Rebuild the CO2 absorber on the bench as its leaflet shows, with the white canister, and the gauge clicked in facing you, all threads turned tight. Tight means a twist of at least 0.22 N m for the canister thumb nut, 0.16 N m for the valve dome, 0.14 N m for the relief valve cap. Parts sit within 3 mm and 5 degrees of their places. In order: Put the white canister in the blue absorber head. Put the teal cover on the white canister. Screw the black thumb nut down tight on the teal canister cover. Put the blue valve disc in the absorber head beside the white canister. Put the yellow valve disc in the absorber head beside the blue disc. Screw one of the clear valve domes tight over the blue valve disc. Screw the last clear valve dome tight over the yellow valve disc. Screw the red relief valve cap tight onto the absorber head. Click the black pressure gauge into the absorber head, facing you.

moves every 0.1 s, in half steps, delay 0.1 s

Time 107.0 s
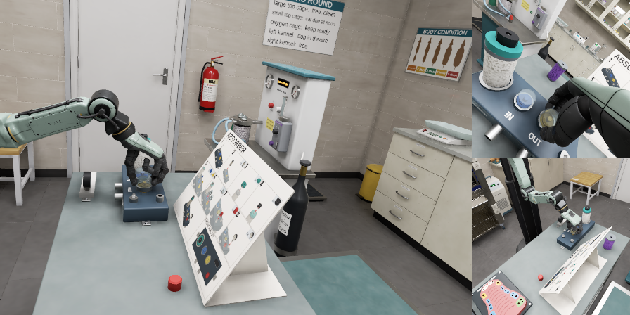C519 R446609485500600500589500545038t518525649i531581650m508583650r487552567e341574451

R513496537m500502500
R520498537t501504499i500502500m500502500
R525498533t500505499i500503500m500503500
R531498525t499504499i500508500m500506500r500499502
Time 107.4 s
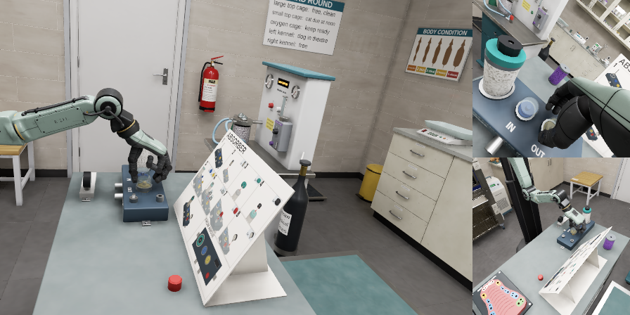C519 R449608492500600499589500545048t521517649i531583650m508585650r487552567e345573454

R535498513t497503499i500509500m500507500r500497507
R538498503r500497508
R538498493t494502499r500498508
R534500480t492502499r500499505
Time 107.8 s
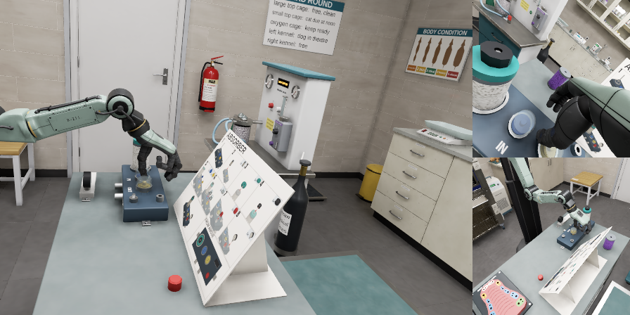C519 R456608495500600500589500545054t525519649i531592650m508592650r487549575e351570455

R527500470t490500500r500500503
R517502463t489497500r500500502
R505502459t491493500
R493502462t495490501
